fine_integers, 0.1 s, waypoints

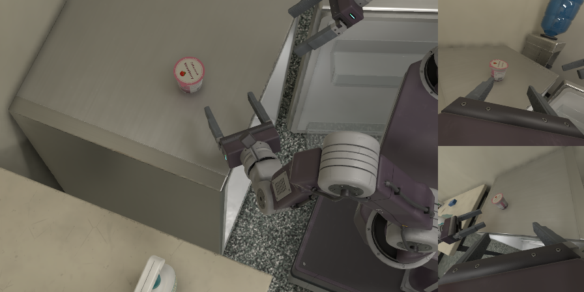R 405 -141 967, 60 49 -63, 38 -87 -32, 110. L 480 63 929, 62 -68 -39, -74 -67 0, 86. Camera 288 634 2356, 12 -32 -94, -93 -37 1
40501,-14090,96668,-24654,-3246,-10052,11000,47952,6331,92868,21077,-9344,13949,8600

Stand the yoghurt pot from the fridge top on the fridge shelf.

40471,-14103,96648,-24650,-3247,-10058,11000,49421,6351,92413,21137,-9190,13908,8300
